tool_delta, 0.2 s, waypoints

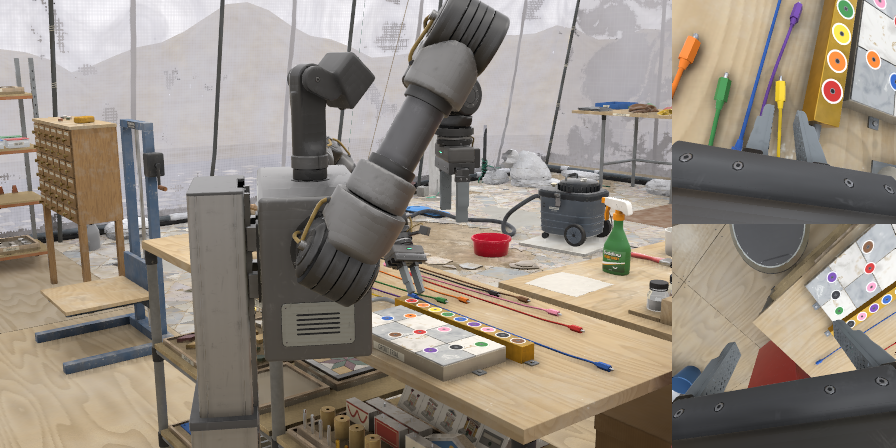R 211 287 1437, 0 100 0, -10 0 99, 110. L 197 612 2004, 24 78 -58, -79 -19 -59, 24. Base. Camera 659, 0 21 98, 100 2 0

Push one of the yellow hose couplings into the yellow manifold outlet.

R500500500 L501500501501502500500 B500500500
